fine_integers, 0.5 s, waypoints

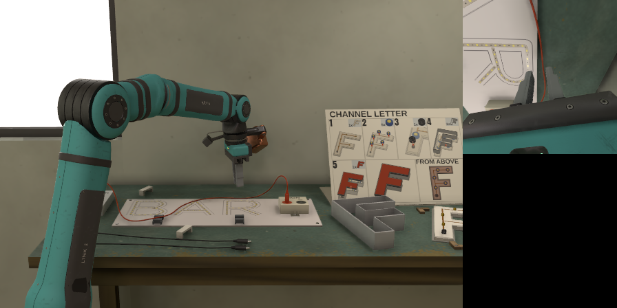R 664 -416 54, 2 -7 -100, 98 21 0, 22. Camera -915 -343 533, 97 -3 -24, -3 -100 0
66363,-41635,5428,19373,24032,-664,2218

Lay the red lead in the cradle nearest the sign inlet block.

67437,-45075,4782,21314,23072,-87,2218
